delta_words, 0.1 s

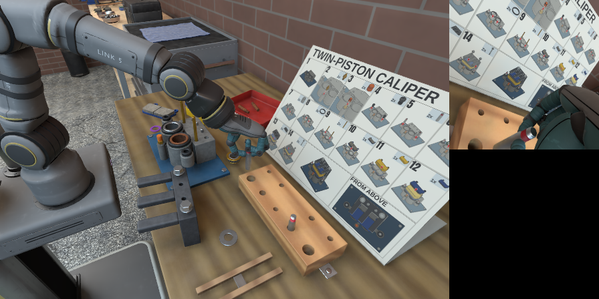R 44 342 408, 6 100 -1, 99 -6 -9, 3, tips 15 27 90, 16 47 92, 5 38 53. Base. Camera 457, -2 62 79, 100 3 0

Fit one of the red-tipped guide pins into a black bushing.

R left 45 up 39 away 47 ccw 8 close 3t502505498i500495496m500500500 B500500500
